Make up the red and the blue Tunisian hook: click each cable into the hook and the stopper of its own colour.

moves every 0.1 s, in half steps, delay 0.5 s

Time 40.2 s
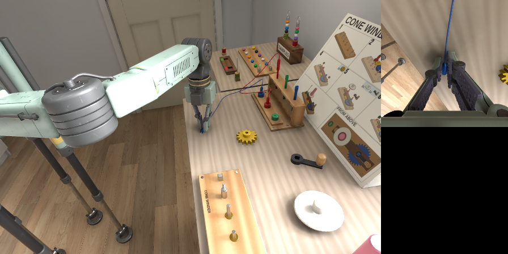C538 R499618402498600494594500466008e451547331

R513468499506506491500
R525452498513510483500
R542440497520514472500
R559432497528520464500
R578430496539524457500
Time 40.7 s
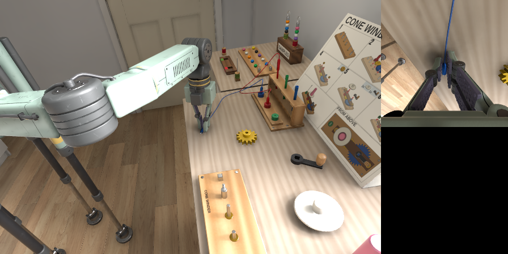C538 R499617402498600494594500466008e450546330

R591434493545526454500e463520436
R604436491550524451500e467540439
R610438490550522451500e472552449
R617440490555520450500
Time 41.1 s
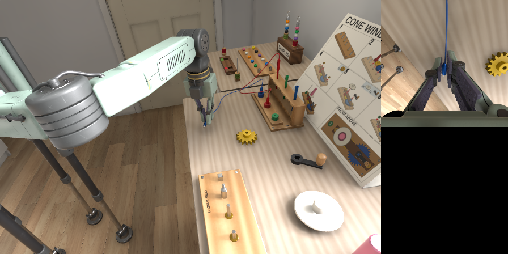C538 R505607402513599504590491458008e446542323

R619444490556518453500
R619446488556514455500
R615448489558512455500
R602460490555510459500
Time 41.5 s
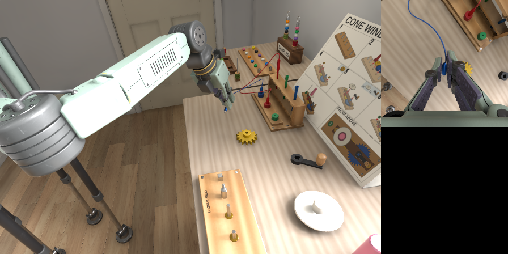C538 R522595401541587526578481440008e440546314

R588476495550506462500
R564494501537504469500
R545506502527504476500
R524512502517502484500
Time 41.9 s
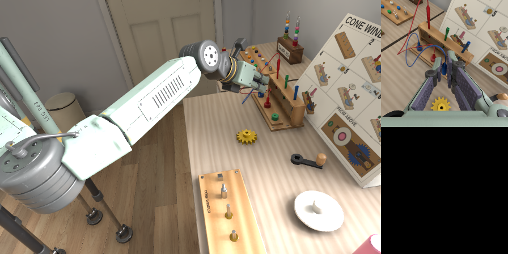C538 R549581398571550549562486423008e438565309

R512512503509500490500
hold
hold
R500502500
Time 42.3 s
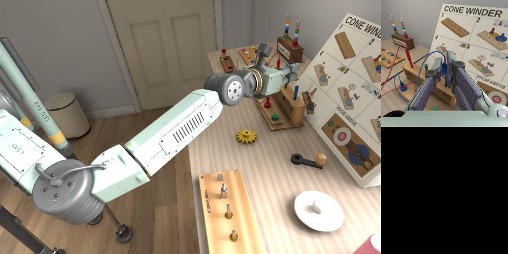C538 R565576397581515556557497418008e440581315

hold
hold
hold
R500504500
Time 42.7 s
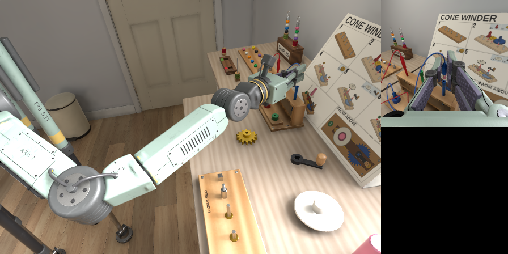C538 R567578398582506557557498418008e440585316

R500508500501500498500
R500514500
R500514500501500498500
R501510498
R501508498
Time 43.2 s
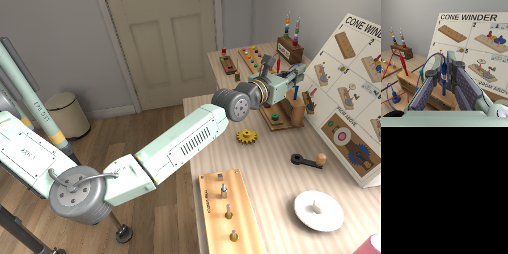C538 R567578398582506557557498418008e440585316

R500510500
R500512500
R502516501505500505500
R505518497510500511500
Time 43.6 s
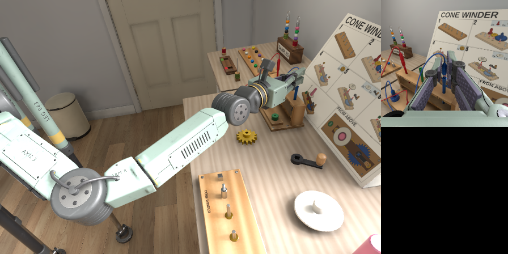C538 R567581398582505557557498418008e440587317

R505522497511500513500
R505524497509500513500
R501524502495500505500
R498522506479500494500
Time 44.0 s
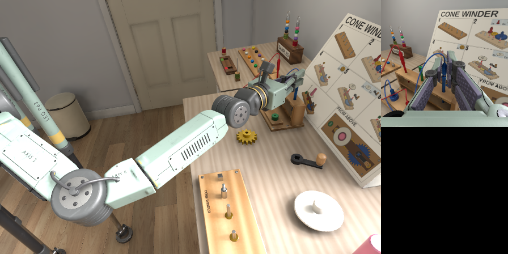C538 R567582398582504557557499418008e439587317

R497524510471500486500
R497524510473500486500
R501524504491502502500
R505524497508500515500e501492498
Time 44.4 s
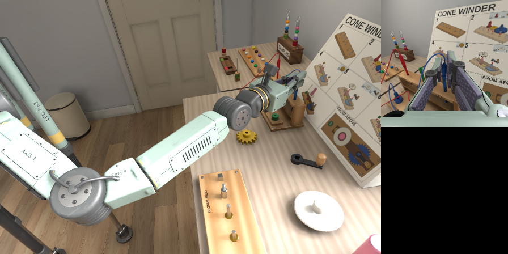C538 R568582397582504557557506418008e440586317

R505524495512500516500e502484494
hold
hold
hold
